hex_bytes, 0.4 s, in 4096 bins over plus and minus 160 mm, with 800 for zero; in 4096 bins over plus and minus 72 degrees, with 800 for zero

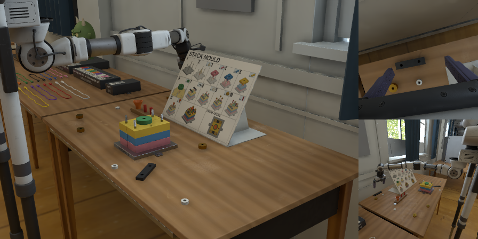R 58 463 1833, 27 95 17, 55 0 -84, 110. Base. Camera 564, -1 33 94, 100 2 0

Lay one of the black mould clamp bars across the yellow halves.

80080080080080080000F8009C37F9
